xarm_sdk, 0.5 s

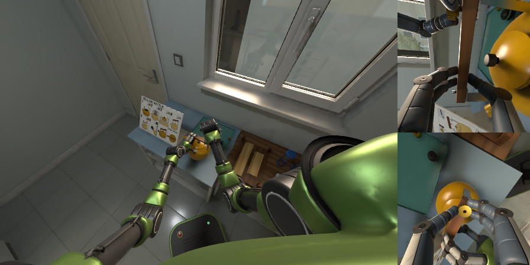R 569 -235 203, 1 -1 -100, -94 33 -1, 16, tips 0 -17 145, 12 15 145, -12 17 146. L 641 -168 174, 65 -75 -12, -8 9 -99, 11, tips 0 12 144, 12 -17 146, -12 -17 146. Base. Head -18 52. Camera 101 -23 950, 58 -19 -79, -31 -95 0
right.set_servo_cartesian([569.0, -235.2, 203.4, -179.3, -0.5, -109.3])
right.set_gripper_position(107)
right.move_thumb(0.0, -17.0, 144.6)
right.move_index(11.5, 15.0, 145.4)
right.move_middle(-11.5, 17.1, 146.3)
left.set_servo_cartesian([641.1, -167.7, 173.5, -97.0, 0.1, -139.3])
left.set_gripper_position(76)
left.move_thumb(0.0, 11.7, 143.7)
left.move_index(11.5, -16.7, 146.0)
left.move_middle(-11.5, -16.6, 146.0)
base.move(0.0, 0.0, 0.0)
head.move(-18.1, 52.5)

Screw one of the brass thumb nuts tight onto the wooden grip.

right.set_servo_cartesian([571.0, -235.8, 202.7, -179.2, -0.3, -109.4])
right.set_gripper_position(6)
right.move_thumb(0.0, -12.0, 143.6)
right.move_index(11.5, 11.9, 144.1)
right.move_middle(-11.5, 12.1, 145.3)
left.set_servo_cartesian([639.9, -167.3, 164.6, -98.0, -0.1, -139.4])
left.set_gripper_position(0)
left.move_thumb(0.0, 6.6, 141.6)
left.move_index(11.5, 0.2, 139.1)
left.move_middle(-11.5, 0.3, 139.1)
